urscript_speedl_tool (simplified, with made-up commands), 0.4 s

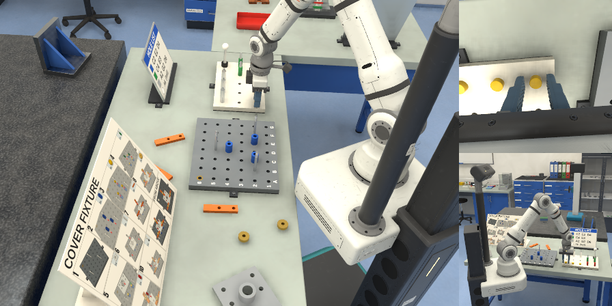R 136 932 1212, 0 100 0, -2 0 -100, 31. Base. Camera 1816, 3 70 71, 100 -4 0

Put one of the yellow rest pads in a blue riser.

speedl(in_tool([0.000, 0.000, 0.001, 0.00, 0.00, 0.00]), a=5)
rq_move(234)
set_base([0.000, 0.000, 0.000])
